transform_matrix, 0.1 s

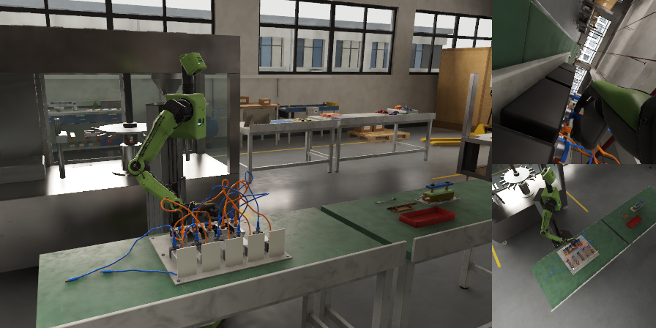R 421 -352 927, 89 -41 -21, 43 90 10, 0, tips 12 37 104, 18 61 108, 7 45 63, -10 43 55. Base. Camera 1193 -1896 1629, -37 90 -24, 92 39 1
matrix: -0.144 0.435 0.889 0.421 0.178 0.895 -0.409 -0.352 -0.973 0.099 -0.206 0.927; gripper: 0.000; thumb: 0.012 0.037 0.104; index: 0.018 0.061 0.108; middle: 0.007 0.045 0.063; ring: -0.010 0.043 0.055
base: 0.000 0.000 0.000

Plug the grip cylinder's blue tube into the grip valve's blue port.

matrix: -0.142 0.436 0.889 0.421 0.177 0.895 -0.410 -0.353 -0.974 0.099 -0.205 0.928; gripper: 0.009; thumb: 0.013 0.029 0.105; index: 0.017 0.067 0.107; middle: 0.007 0.044 0.066; ring: -0.010 0.042 0.058
